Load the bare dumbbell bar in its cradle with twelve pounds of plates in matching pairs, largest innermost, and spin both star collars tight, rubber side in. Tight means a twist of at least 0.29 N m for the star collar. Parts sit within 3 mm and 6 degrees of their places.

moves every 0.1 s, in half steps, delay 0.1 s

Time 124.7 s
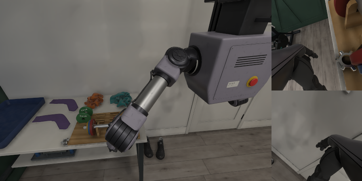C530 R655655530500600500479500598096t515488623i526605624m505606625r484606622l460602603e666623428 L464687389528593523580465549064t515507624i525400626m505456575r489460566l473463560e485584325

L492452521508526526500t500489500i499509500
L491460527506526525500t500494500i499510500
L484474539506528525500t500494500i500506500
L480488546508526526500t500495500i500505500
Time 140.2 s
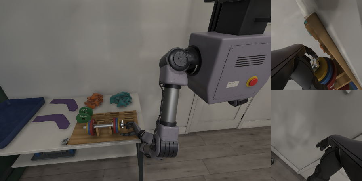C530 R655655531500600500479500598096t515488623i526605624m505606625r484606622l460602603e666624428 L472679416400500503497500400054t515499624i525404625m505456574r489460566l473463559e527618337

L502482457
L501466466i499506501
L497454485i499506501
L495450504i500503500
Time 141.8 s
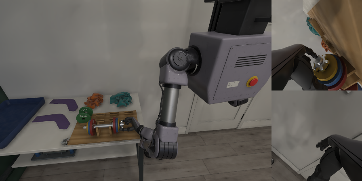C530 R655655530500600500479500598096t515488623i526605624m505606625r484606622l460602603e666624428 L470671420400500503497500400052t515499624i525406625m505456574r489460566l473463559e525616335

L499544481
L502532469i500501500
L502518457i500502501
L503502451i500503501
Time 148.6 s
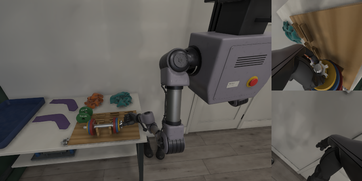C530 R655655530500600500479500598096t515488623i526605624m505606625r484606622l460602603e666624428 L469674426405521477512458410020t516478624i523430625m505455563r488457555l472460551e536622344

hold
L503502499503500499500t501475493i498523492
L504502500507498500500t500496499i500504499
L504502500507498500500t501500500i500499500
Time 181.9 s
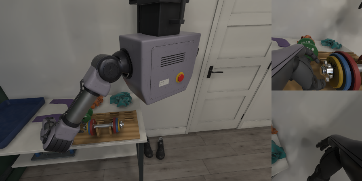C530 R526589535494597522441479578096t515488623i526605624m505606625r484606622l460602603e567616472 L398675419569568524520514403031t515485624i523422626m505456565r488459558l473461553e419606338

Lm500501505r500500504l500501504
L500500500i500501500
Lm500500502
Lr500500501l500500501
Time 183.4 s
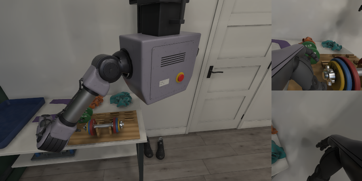C530 R526589535494597522441479578096t515488623i526605624m505606625r484606622l460602603e567616472 L394667418569569524520514403044t515494624i524413626m505456574r489460566l473462560e416602335

L500426500t500510500i501490500
L500438500
L500456500
L500474500
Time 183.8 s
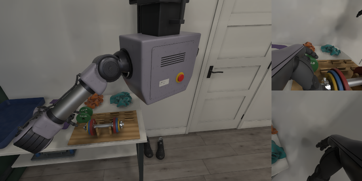C530 R526589535494597522441479578096t515488623i526605624m505606625r484606622l460602603e567616472 L394652418568569524520514403062t515505624i525402626m505456574r489460566l473462560e409589327

L502488501
hold
hold
hold
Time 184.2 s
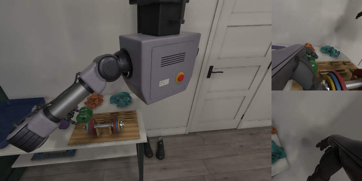C530 R526589535494597522441479578096t515488623i526605624m505606625r484606622l460602603e567616472 L394650418569569524520514403062t515506624i525402626m505456574r489460566l473462560e407585326

hold
hold
hold
hold
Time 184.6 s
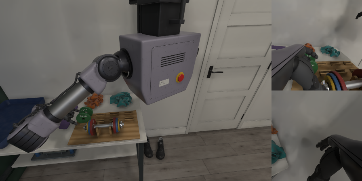C530 R526589535494597522441479578096t515488623i526605624m505606625r484606622l460602603e567616472 L394650418569568524520514403062t515506624i525402626m505456574r489460566l473462560e408585326

hold
hold
hold
hold
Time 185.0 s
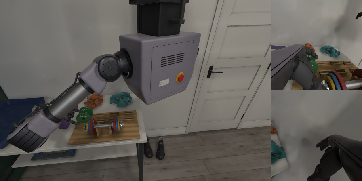C530 R526589535494597522441479578096t515488623i526605624m505606625r484606622l460602603e567616472 L394650418569568524520514403062t515506624i525402626m505456574r489460566l473462560e408585326

done
